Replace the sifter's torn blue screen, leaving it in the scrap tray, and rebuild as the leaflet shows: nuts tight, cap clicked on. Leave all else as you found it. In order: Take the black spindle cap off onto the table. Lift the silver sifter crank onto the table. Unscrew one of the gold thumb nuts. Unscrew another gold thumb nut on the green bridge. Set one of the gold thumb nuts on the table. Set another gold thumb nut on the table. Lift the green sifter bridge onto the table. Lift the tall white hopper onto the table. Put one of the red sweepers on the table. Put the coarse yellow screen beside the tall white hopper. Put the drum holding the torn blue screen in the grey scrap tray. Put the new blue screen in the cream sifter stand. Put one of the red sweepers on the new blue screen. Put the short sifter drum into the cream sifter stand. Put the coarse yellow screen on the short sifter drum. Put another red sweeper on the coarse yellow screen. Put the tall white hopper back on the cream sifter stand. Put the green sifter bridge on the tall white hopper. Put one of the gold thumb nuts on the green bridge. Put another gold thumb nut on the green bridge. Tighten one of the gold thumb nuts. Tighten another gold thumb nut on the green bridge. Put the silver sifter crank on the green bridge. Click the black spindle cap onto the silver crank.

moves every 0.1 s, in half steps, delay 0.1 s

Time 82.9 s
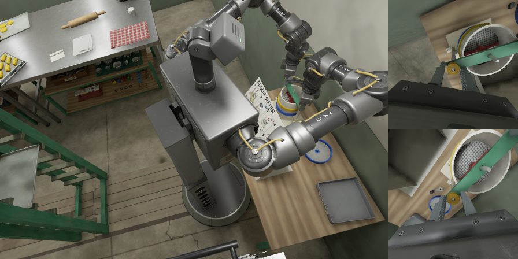C560 R591741398500600500547500588036e603647342 L582741439500600500458500409036e536636466

R498500498500624500500e498502506 L498500498500624500500e506512498
R496500498500622500500e498504506 L496502498500622500500e506516500
R496502498500622500500e498508506 L494502500500622500500
R496502498500622500500 L496502500500622500500e506510496
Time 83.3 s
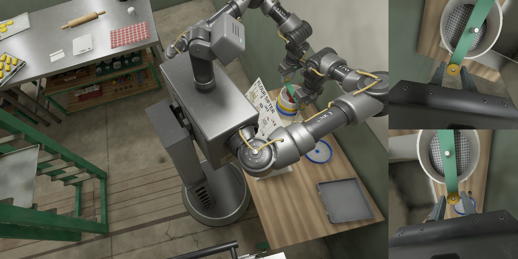C560 R591741398500600500597500525036e603647342 L582741439500600500405500470036e535637467

R496502498500616500500e498508506 L496500500500616500500
R496500498500576500500 L496500498500576500500
R496500500500532500500 L498500498500534500500
hold
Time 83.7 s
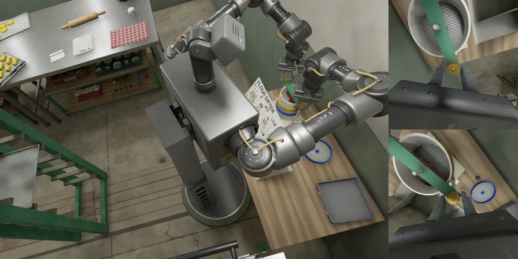C560 R591741398500600500592500461036e603648342 L582741439500600500406500533036e535636466

hold
hold
hold
R498502498500500500464 L496502500500498500464
hold
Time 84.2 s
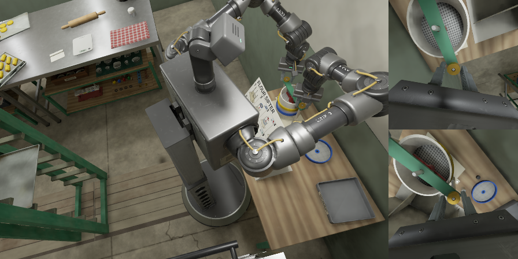C560 R591741398500600500592500461036e603648342 L582741439500600500406500534036e535636466

hold
R496500498
R496500498500492500500 L496500498500494500500
R496500498500454500500 L498500498500454500500
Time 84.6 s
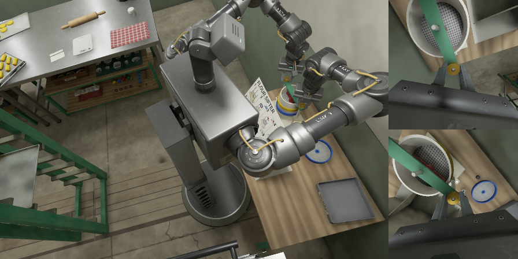C560 R591741398500600500592500461028e603648342 L582741439500600500406500534027e535636466

R496500498500412500500e493480509 L498500498500412500500
R496500498500386500500 L498500498500386500500
R496500498500378500500 L496500500500378498500
R496500498500378500500 L496500500500378498500
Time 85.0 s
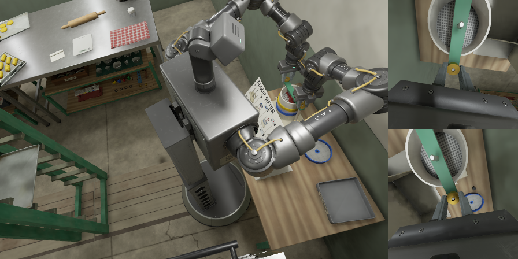C560 R591741398500600500598500519027e602644343 L582741439500600500403500476027e535639468

R496500498500378500500e489480513 L496500500500378500500
R496500498500378500500 L496500500500378500500
R496500498500378500500 L496500498502378500500
R496500498500378498500e485480517 L496500498502378500500
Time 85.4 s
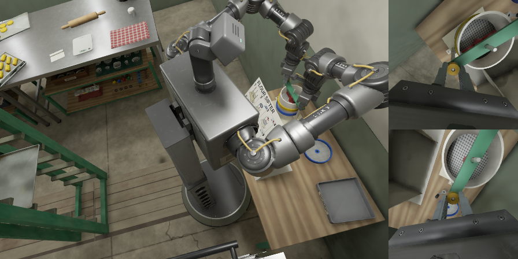C560 R591741398500600500553500585027e601640344 L582741439500600500452500412027e535645471

R496500498500378498500 L496500498500378500500e506514496
R496500498500378498500 L496500498500378500500
R496500498500378500500 L496500498500378500500e506508494
R496500498500378500500e497500508 L496500498500378500500e505504492
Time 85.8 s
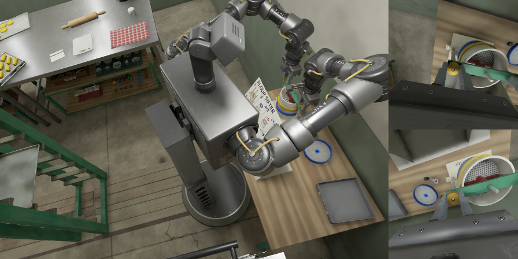C560 R591741398500600500473500596027e598635346 L582741439500600500532500405027e535648473

R496500498500378500500 L496500498500378500500e507500489
R496500498500378500500e502510504 L496500498500378500500e505502492
R496500498500378500500 L496500498500376500500e506508494
R496500498500378500500e504514502 L496500498500378500500e505504492
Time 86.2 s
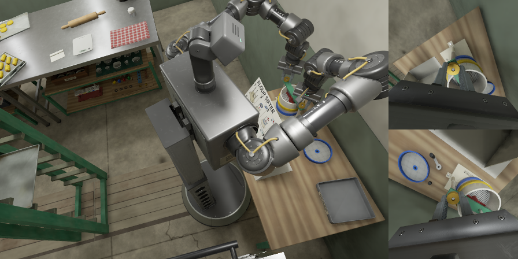C560 R591741398500600500411500545027e597633347 L582741439500600500591500460027e535648473

R496500498500378500500 L496500498500378500500
R496500498500378500500e502512504 L496500498500378500500e507506491
R496500498500378500500e500508506 L498500498500378500500
R496500498500378500500e504512502 L498500498500378500500e507500489
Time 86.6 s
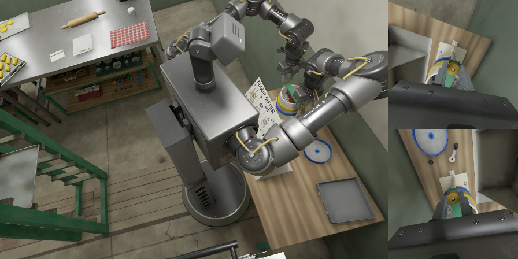C560 R591741398500600500406500465027e597633347 L582741439500600500592500540027e534648473

R496500498500378500500e500508504 L498500498500376500500e508506493
R496500498500378500500 L498500498500378500500e505498492
R496500498500376500500e500506504 L498500498500378500500
R496500498500376500500 L498500498500378500500e506514496
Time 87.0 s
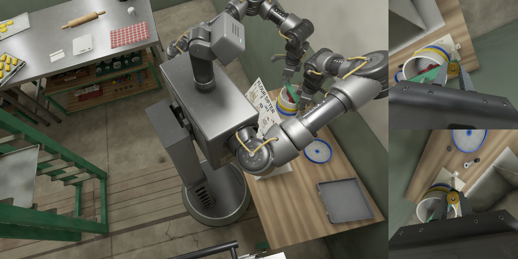C560 R591741398500600500462500407027e597633348 L582741439500600500533500595027e535648473

R496500498500386500510 L498500498500384500510
R496500498500424500509 L498500498500422500509
hold
hold
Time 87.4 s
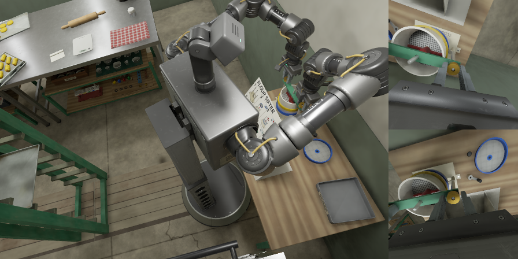C560 R591741398500600500525500403037e595631349 L582741439500600500469500595034e535650473

R498502498500508500500 L496502498500508500500
R498500498500546500500 L496502498500546500500
R498500500500590500500 L496500498500588500500
R498500500500616500500 L496500498500616500500e507480483
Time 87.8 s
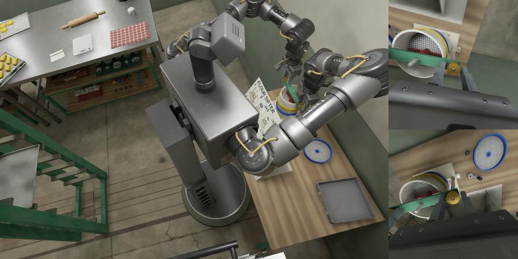C560 R591741398500600500508500400036e596631348 L582741439500600500487500599036e535650473

R496502498500622500500 L496500498500622500500
R498502498500622498500 L498500500500622500500
R498502498500622498500 L498500498500622500500e507478481
R496502498500622500500 L496502500500622500500
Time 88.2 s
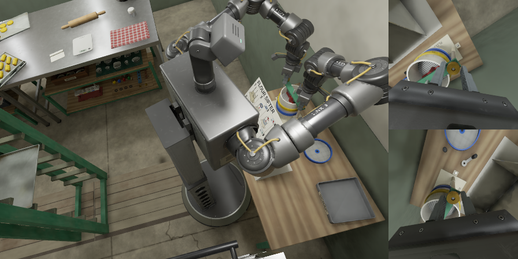C560 R591741398500600500432500427036e599637346 L582741439500600500564500577036e535645472

R496502498500622500500 L496500500500622500500
R498500498500622500500e510528497 L496500498500622500500e506478479
R496500498500622500500 L496500498500622500500
R496500500500622498500 L496502498500622500500
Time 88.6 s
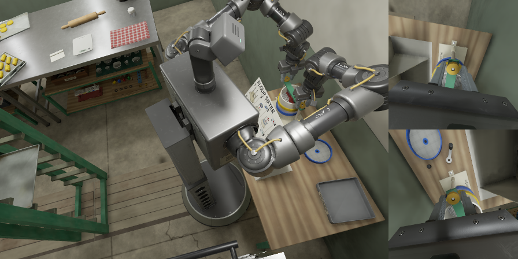C560 R591741398500600500400500501036e602642344 L582741439500600500600500505036e535640469

R496502498500622498500 L498500500500622498500e505496488
R498502498500622500500 L496500500500622500500e504506496
R496502498500624500500e502514502 L496500500500622500500
R496502500500622500500e498502506 L496502498500622500500e506508496
